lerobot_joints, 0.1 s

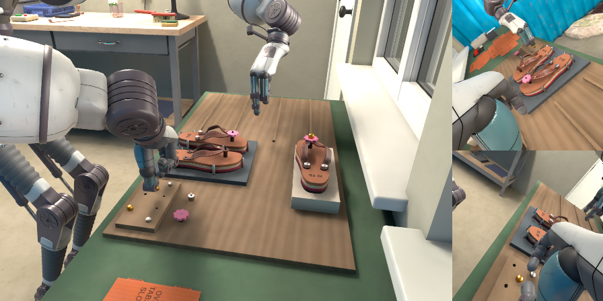R joints 97 72 -87 106 -66 57 110, 591 -316 46, 0 1 -100, -1 100 1, 9, tips 24 37 133, 26 79 135, 8 54 93. L joints 116 38 -102 86 123 -54 -64, 752 67 101, 1 -1 -100, 13 99 -1, 47, tips 21 -12 154, 21 -104 155, 9 -54 93. Torso joints 413. Base. Camera 879 -910 464, -21 86 -47, 97 23 0
{"right_j1.pos": 97.3, "right_j2.pos": 71.6, "right_j3.pos": -86.7, "right_j4.pos": 106.3, "right_j5.pos": -65.6, "right_j6.pos": 57.2, "right_j7.pos": 110.4, "right_grip.pos": 8, "right_thumb_x.pos": 24.3, "right_thumb_y.pos": 37.2, "right_thumb_z.pos": 133.4, "right_index_x.pos": 26.5, "right_index_y.pos": 78.6, "right_index_z.pos": 135.4, "right_middle_x.pos": 8.5, "right_middle_y.pos": 54.4, "right_middle_z.pos": 92.6, "left_j1.pos": 116.5, "left_j2.pos": 38.0, "left_j3.pos": -102.0, "left_j4.pos": 86.1, "left_j5.pos": 122.6, "left_j6.pos": -54.4, "left_j7.pos": -63.7, "left_grip.pos": 40, "left_thumb_x.pos": 21.4, "left_thumb_y.pos": -11.7, "left_thumb_z.pos": 153.7, "left_index_x.pos": 21.2, "left_index_y.pos": -104.0, "left_index_z.pos": 154.6, "left_middle_x.pos": 8.9, "left_middle_y.pos": -54.4, "left_middle_z.pos": 92.8, "t1.pos": 413.1, "forward.pos": 0.0, "left.pos": 0.0, "turn_left.pos": 0.0}

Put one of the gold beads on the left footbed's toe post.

{"right_j1.pos": 96.9, "right_j2.pos": 71.7, "right_j3.pos": -86.9, "right_j4.pos": 106.6, "right_j5.pos": -66.0, "right_j6.pos": 56.6, "right_j7.pos": 110.5, "right_grip.pos": 7, "right_thumb_x.pos": 24.2, "right_thumb_y.pos": 36.9, "right_thumb_z.pos": 133.4, "right_index_x.pos": 26.4, "right_index_y.pos": 78.8, "right_index_z.pos": 135.5, "right_middle_x.pos": 7.7, "right_middle_y.pos": 54.5, "right_middle_z.pos": 92.8, "left_j1.pos": 116.5, "left_j2.pos": 37.9, "left_j3.pos": -102.0, "left_j4.pos": 86.1, "left_j5.pos": 122.6, "left_j6.pos": -54.4, "left_j7.pos": -63.7, "left_grip.pos": 40, "left_thumb_x.pos": 21.4, "left_thumb_y.pos": -11.4, "left_thumb_z.pos": 153.6, "left_index_x.pos": 21.9, "left_index_y.pos": -104.1, "left_index_z.pos": 154.6, "left_middle_x.pos": 8.9, "left_middle_y.pos": -54.4, "left_middle_z.pos": 92.9, "t1.pos": 413.1, "forward.pos": -0.1, "left.pos": 0.0, "turn_left.pos": 0.0}
